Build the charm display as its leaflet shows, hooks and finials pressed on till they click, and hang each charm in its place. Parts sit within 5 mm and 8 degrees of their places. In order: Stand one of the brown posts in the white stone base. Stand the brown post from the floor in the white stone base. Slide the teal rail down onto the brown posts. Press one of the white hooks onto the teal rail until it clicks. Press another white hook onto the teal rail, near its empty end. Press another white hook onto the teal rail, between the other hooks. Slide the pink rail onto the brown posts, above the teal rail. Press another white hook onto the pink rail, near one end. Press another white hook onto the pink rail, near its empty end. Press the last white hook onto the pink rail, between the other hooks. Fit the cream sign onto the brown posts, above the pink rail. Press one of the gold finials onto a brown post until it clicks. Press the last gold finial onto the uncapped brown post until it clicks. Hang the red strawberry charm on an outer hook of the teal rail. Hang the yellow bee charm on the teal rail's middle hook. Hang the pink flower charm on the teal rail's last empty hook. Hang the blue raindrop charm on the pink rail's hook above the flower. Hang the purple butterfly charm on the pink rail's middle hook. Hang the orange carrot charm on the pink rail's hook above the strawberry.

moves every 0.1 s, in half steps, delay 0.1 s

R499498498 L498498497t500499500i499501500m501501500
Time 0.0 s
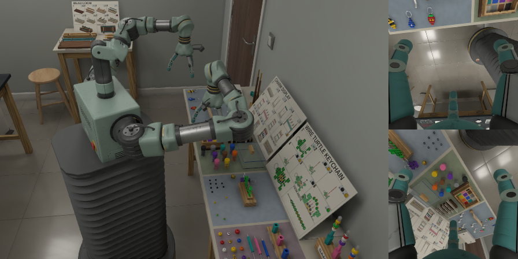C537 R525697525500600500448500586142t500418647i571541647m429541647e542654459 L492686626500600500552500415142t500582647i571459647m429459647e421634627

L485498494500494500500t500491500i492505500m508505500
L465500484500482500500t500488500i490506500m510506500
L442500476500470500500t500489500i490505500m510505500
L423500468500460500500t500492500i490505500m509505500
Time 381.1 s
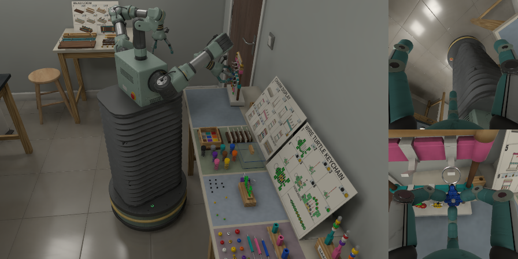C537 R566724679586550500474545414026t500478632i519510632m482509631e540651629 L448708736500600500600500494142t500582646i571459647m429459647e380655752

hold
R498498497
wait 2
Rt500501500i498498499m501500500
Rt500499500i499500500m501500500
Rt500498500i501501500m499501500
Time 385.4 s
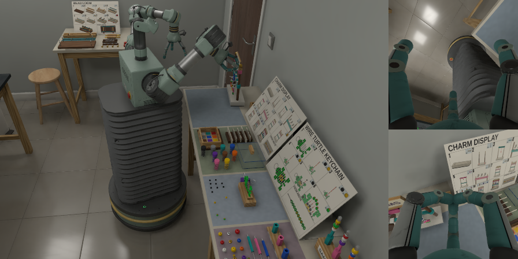C537 R568692640583550476451545425000t500492633i507504633m494503634e524630592 L478708726500600500594500466142t500582646i571459646m429459647e418655761

B499499426
B499500434
B499500444
Rm504497497 B499500456
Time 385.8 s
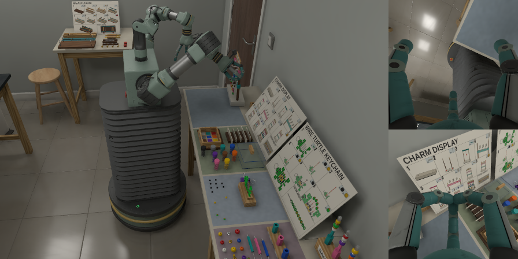C537 R569692614577551461438545435000t500492633i507504633m494503634e516630574 L497708714500600500586500449142t500582646i571459646m429459647e444655760

B499500471
hold
hold
hold
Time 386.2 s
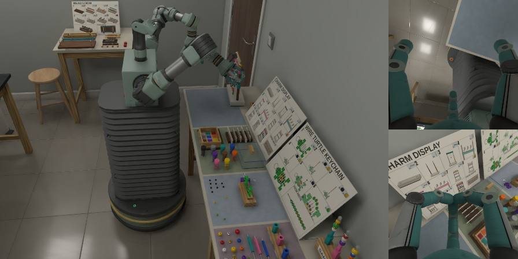C537 R568692607575550457435545439000t500492633i507504633m494503634e513630570 L501708711500600500583500445142t500582646i571459646m429459647e450655759

hold
hold
Ri497498497
hold
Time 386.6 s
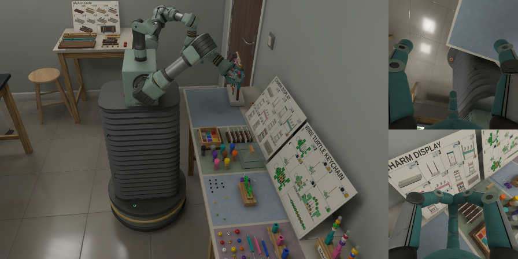C537 R568692607575550457435545438000t500492633i507504633m494503634e514630570 L501708711500600500584500445142t500582646i571459646m429459647e450655759

hold
R498510471502498509500t500502498
R501522442503496518500
R504538405505494526500
R504546385507492532500
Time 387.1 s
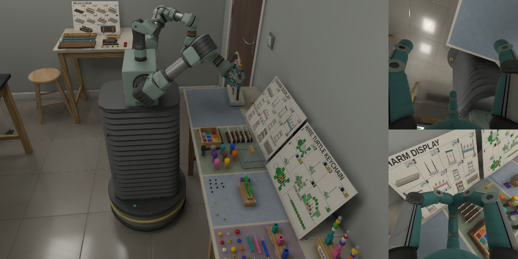C537 R568695602572555459433541438000t500492633i507504633m494503634e515632561 L501708711500600500584500445142t500582646i571459646m429459647e450655759

R505550374506490535500
R504552372508488537500
R504550372508488537500
R502550373509488536500
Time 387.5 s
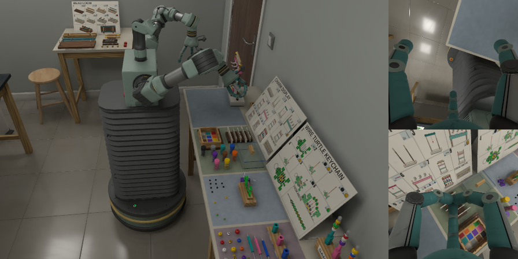C537 R569703584564568464430531435000t500492633i507504633m494503634e514638542 L501708711500600500584500445142t500582646i571459646m429459647e450655759

R504552372509488536500
R505552374511488534500
R505554374511486534500
R505554374511486534500
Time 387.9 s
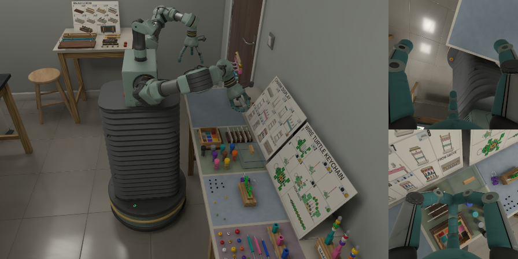C537 R570713561548583473430518431000t500492633i507504633m494503634e506650515 L501708711500600500584500445142t500582646i571459646m429459647e450655759

R505554374510484533500i497498498m503498497e463574420
R505554374511484532500
R505556376512484533500
R505556376512484533500e482564459
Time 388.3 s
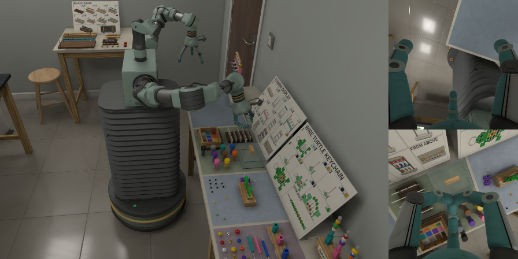C537 R572723540533593482434509426000t500492633i507504633m494503633e500662502 L501708711500600500584500445142t500582646i571459646m429459647e450655759

R505558376514484532500
R506560378514484532500
R506564381514484529500
R504564389514484529500
